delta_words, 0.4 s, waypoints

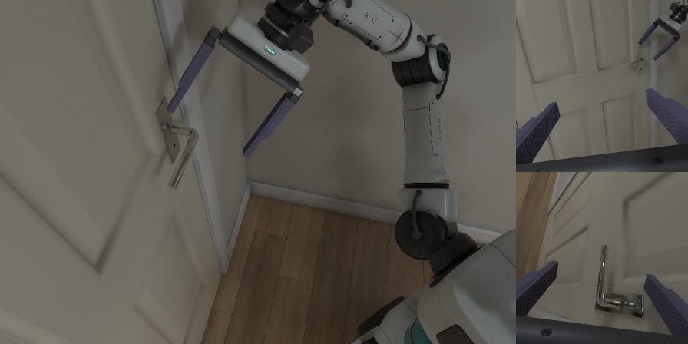R -74 503 408, -58 71 -40, -82 -53 23, 128. L 239 511 -132, -80 7 60, 60 -3 80, 128. Camera 1592, 0 84 54, 100 1 0

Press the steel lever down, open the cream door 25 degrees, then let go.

R left 8 near 1 tipaway 2 ccw 1 L up 1 tipaway 0
